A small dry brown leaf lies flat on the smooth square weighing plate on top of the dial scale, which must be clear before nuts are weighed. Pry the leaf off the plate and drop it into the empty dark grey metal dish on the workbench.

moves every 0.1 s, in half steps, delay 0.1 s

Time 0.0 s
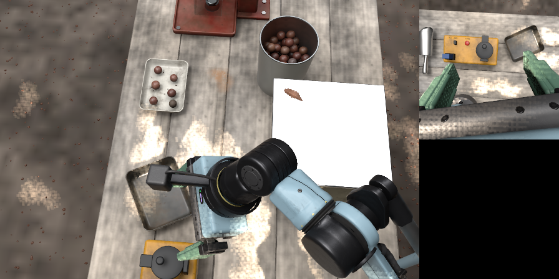C566 R487661291455589499487495599094

hold
R505500505
R514502512500502500494
R530504526498504500500
R547508541498506502487
R564510559498510502500
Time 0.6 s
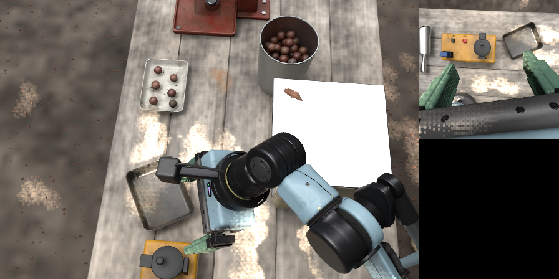C566 R490662294455589499488496599094

R578514571498512502480
R583514576496512503500
R588516579496514503489
R588516581498514502500
R588518583498516502491
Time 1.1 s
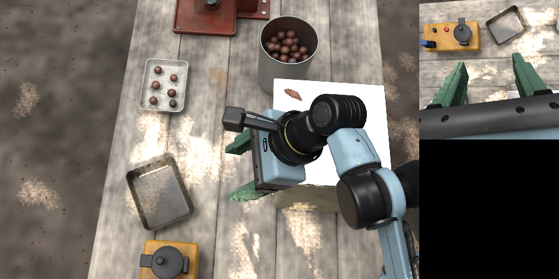C566 R509665310452588501498498600065

R586518583499516504500
R584518582497518505489
R584520584499518506500
R583522586499520506486
R581524586499522506500
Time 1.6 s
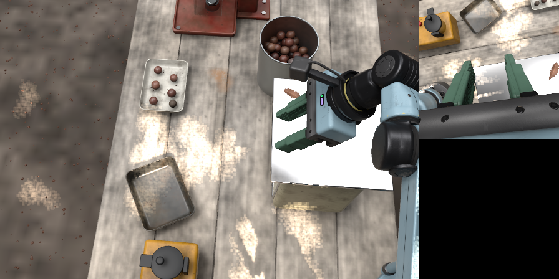C566 R529669330449586506512500599039

R579526587499524508495
R573530588502528510500
R563532587504534514500
R544532574506534513500
R525530557506532511500
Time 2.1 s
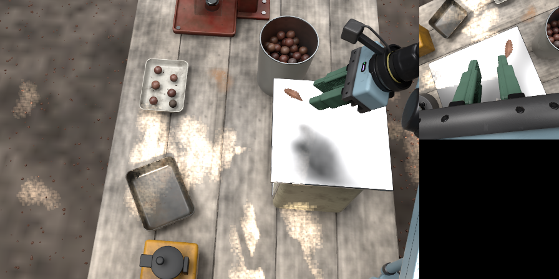C566 R547676352444580521536501593027

R508524535507524509500
R499516520505518505500
hold
R498504502
hold
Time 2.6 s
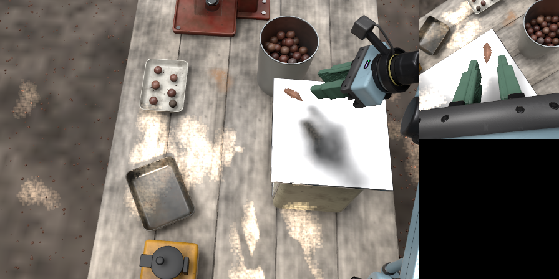C566 R548680357444577530548500588027

hold
hold
R490504504502500502500
R477512508503502504500
R460528516503502506500
R447542523503504508500
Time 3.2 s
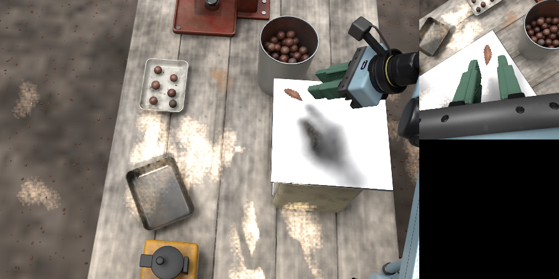C566 R545681358443576532548500588027

R451550520505504507500
R464548514505504507500
R483536507
R494524503
R500512500
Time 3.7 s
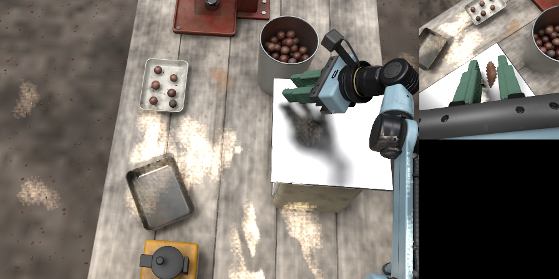C566 R536691361440572535550500586027

hold
hold
R500500500500500500497
hold
hold
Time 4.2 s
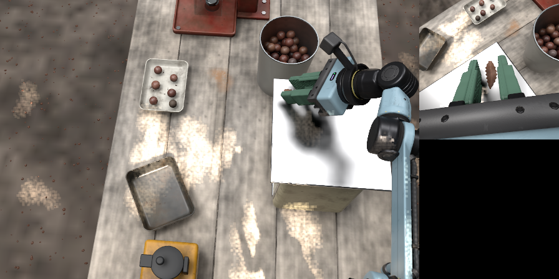C566 R536692361440572535550500586027

hold
hold
R500502502500500500497
hold
R502502500500500500497
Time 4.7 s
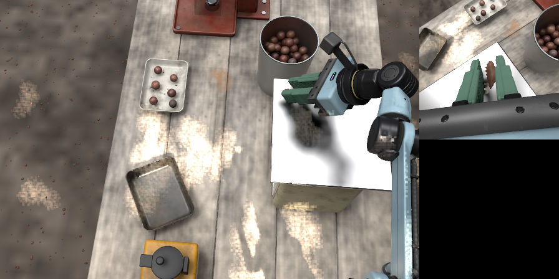C566 R536692361440571535550500587021

hold
R500502500500500500497
hold
hold
R500500500500500498496
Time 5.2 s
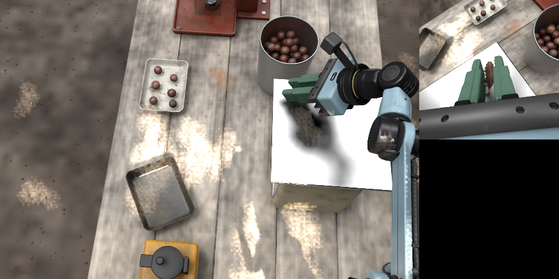C566 R536692361439571535550500587017

R500494500500500498509
R500486500
R498474500500500500509
R496464499
R491462495
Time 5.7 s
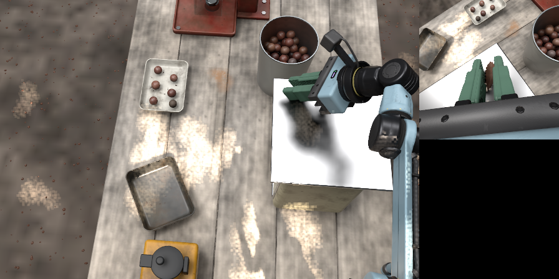C566 R536690361440572535550500587017

R489466494
R491478495
hold
R498498500
hold
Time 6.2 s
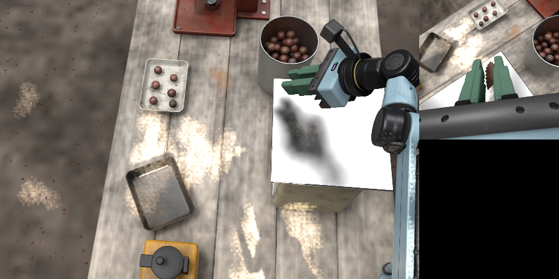C566 R535684360440572535550500587017

hold
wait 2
R490500502
R476500502500498500500
R451502500498498498500
R430506495498496498500
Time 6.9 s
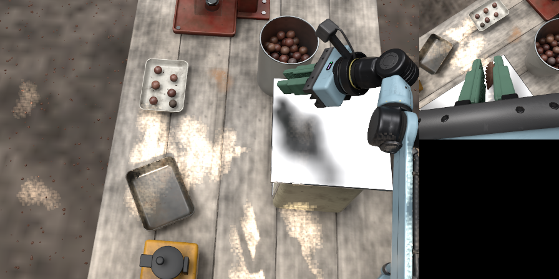C566 R532684361440572535550500587017

R411516486498496498500
R399528476498494498500
R395540466498494498500
R401548461498494498500
R406554456500496498500
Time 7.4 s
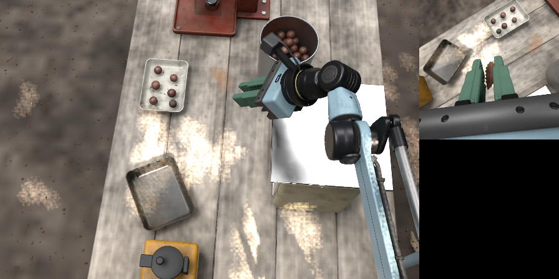C566 R508691355440574530546501589017

R411560451500496498500
R417564450500494500500
R421570448500494500500
R425574449500494500500
R427580449500494500500
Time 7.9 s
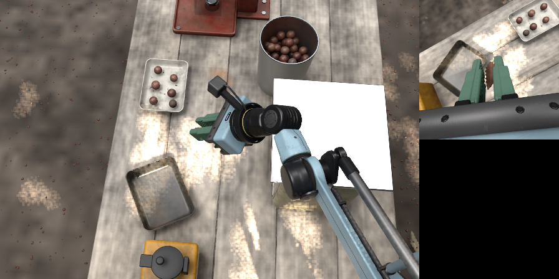C566 R488706343439574528542500591017

R434582452500494502500
R438586451500494502500
R442590455500494502500
R445594458500492502500
R456588466500494502500
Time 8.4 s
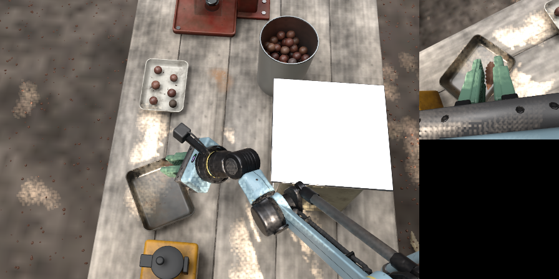C566 R473727332437573526538500593017

R466580475500494502500
R477558485500496502500
R486540490500496502500
R495518495
hold
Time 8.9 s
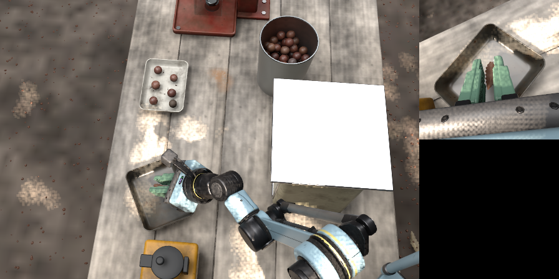C566 R468740329435572524535500594017

hold
R500500500500500500517
hold
hold
hold
hold
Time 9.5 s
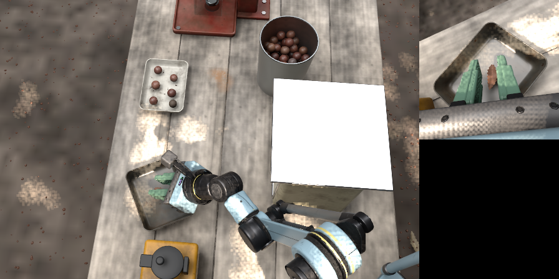C566 R468740329435572524535500594034

hold
R500498500500500500516
R500490500
R498480500500500500540
R494458503500500500540
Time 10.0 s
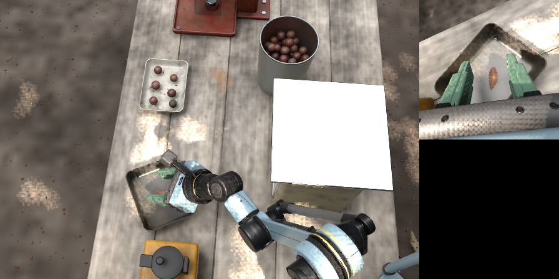C566 R467738329435572524535500594064

R488440504500500500531
R479430507
R473434510
R473450510
R481468507
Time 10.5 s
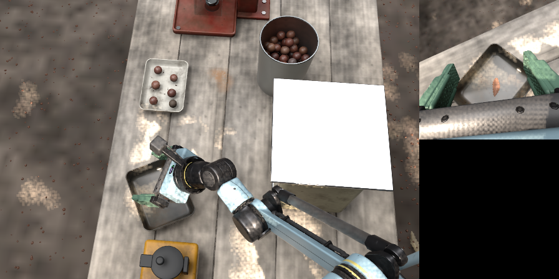C566 R464725330435572524535500594094

hold
hold
hold
R500500500
hold
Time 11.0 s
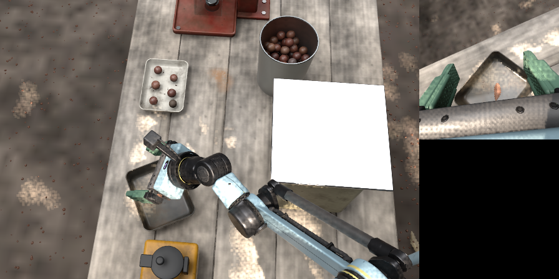C566 R462723331435572524535500594094

hold
hold
hold
hold
hold
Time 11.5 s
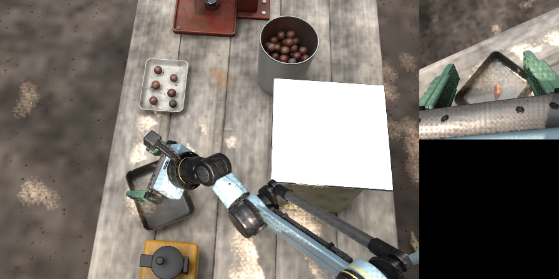C566 R462723331435572524535500594094

done
